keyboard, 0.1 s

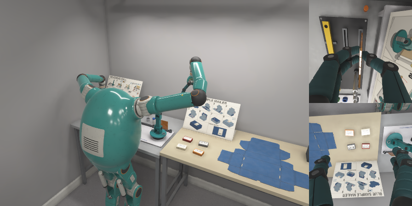R 258 536 1346, -1 100 0, -87 -1 49, 126, tips 0 -75 146, 12 74 147, -12 74 147. L -506 854 2006, -1 100 1, 50 0 87, 0, tips 0 9 145, 12 -7 146, -12 -7 147. Base. Camera 985, 0 40 92, 100 -1 0

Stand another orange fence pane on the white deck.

L> d12 r18 s7 middle 0 0 -1
